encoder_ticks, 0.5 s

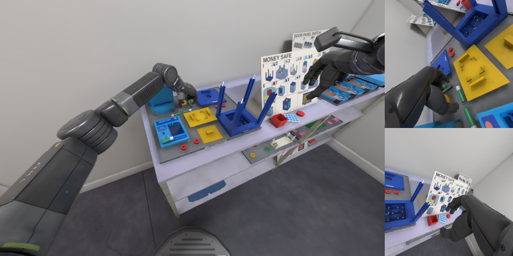R joints 134 70 -95 119 65 -87 65, 503 -350 271, 25 -9 -97, 91 -33 26, 44, tips 15 17 124, 23 76 125, 6 77 125, -10 40 66, -22 39 60. L joints 90 11 -68 52 75 -61 -30, 706 22 64, 21 12 -97, -47 88 0, 38, tips 15 -10 125, 15 -83 126, 6 -44 74, -10 -40 66, -22 -39 59. Torso joints 188. Base. Head 0 38. Camera 158 -2 470, 68 0 -73, 0 -100 0
3571,2845,963,3400,2793,1053,2789,44,15,17,124,23,76,125,6,77,125,-10,40,66,-22,39,60,3066,2170,1277,2634,2897,1354,1707,38,15,-10,125,15,-83,126,6,-44,74,-10,-40,66,-22,-39,59,188,0,0,2048,2047,2480

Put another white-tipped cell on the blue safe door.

3571,2845,963,3401,2793,1053,2789,44,15,17,124,23,76,125,6,76,125,-10,40,66,-21,39,60,3031,2176,1251,2637,2892,1408,1709,38,15,-10,125,15,-83,126,6,-44,74,-10,-41,66,-21,-39,59,188,0,0,2048,2047,2480
